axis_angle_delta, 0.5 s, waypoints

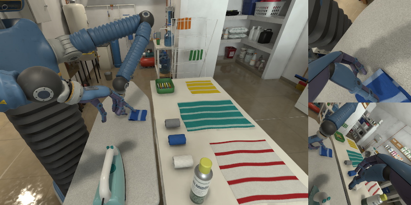R 601 100 1181, 2 24 -97, 9 97 24, 37, tips 15 16 144, 23 67 142, 6 68 142, -10 68 138. L 340 358 895, 34 29 -90, 69 58 44, 48, tips 17 22 141, 22 -46 140, 4 -36 103, -9 -21 85. Camera 1014 -113 1514, -55 62 -55, 76 65 -3

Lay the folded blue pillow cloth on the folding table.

right position: 0.0 0.0 0.0; thumb: 0.0 -0.1 0.0; index: 0.0 -0.1 0.0; middle: 0.0 -0.1 0.0; ring: 0.0 -0.1 0.0
left position: 0.0 0.0 0.0; gripper: 4.5; thumb: 0.0 0.0 0.0; index: 0.0 -0.1 0.1; middle: 0.0 0.6 -0.1; ring: 0.0 0.0 -0.1
